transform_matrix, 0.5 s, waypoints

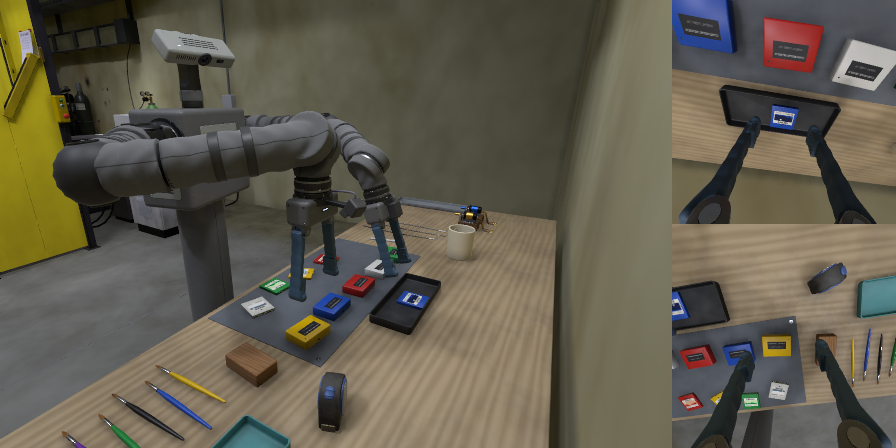R 547 -390 157, 0 0 -100, -23 -97 0, 96. L 669 -144 94, 33 -8 -94, 24 97 0, 73. Camera 758 -945 471, -28 90 -33, 96 29 0
right matrix: 0.973 -0.230 0.003 0.547 -0.230 -0.973 0.000 -0.390 0.003 0.000 -1.000 0.157; gripper: 0.096
left matrix: -0.911 0.240 0.334 0.669 0.226 0.971 -0.082 -0.144 -0.344 0.001 -0.939 0.094; gripper: 0.073

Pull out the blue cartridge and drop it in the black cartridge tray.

right matrix: 0.973 -0.230 0.003 0.547 -0.230 -0.973 -0.001 -0.390 0.003 0.000 -1.000 0.157
left matrix: -0.913 0.240 0.329 0.654 0.227 0.971 -0.080 -0.141 -0.339 0.001 -0.941 0.156
